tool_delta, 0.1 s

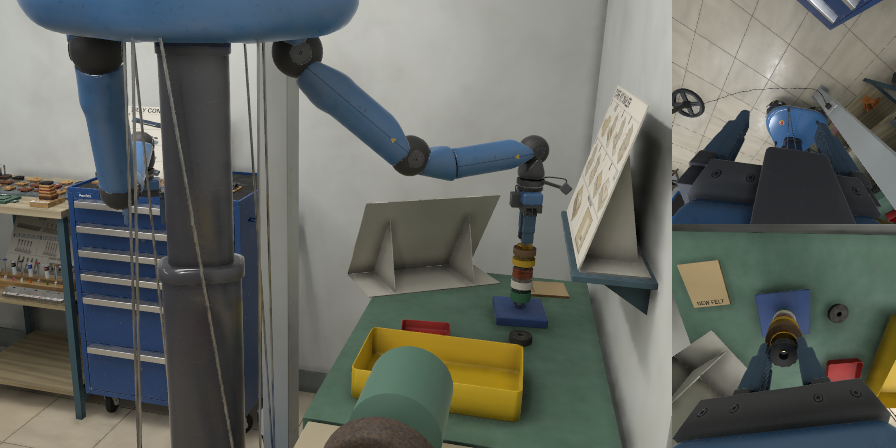R 497 523 1733, 0 100 0, -6 0 -100, 36. L -554 569 1998, 0 100 0, 99 0 13, 94. Base. Camera 1568, 0 28 96, 100 -2 0

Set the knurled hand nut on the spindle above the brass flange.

R500500503500500500492 L500500500 B500500500
